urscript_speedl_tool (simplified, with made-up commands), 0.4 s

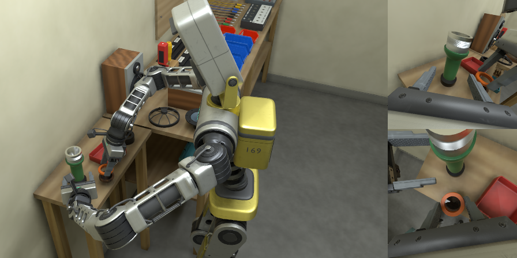R -280 1031 1054, -32 94 -13, -36 1 93, 55. L -365 1023 988, -29 24 93, 95 0 30, 76. Base. Camera 1960, 3 62 78, 100 -4 0

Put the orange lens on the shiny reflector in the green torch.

right: speedl(in_tool([0.096, 0.008, -0.195, -0.02, 0.01, 0.05]), a=5)
right: rq_move(137)
left: speedl(in_tool([0.000, 0.000, 0.000, 0.00, 0.00, 0.00]), a=5)
left: rq_move(79)
set_base([0.000, 0.000, 0.000])
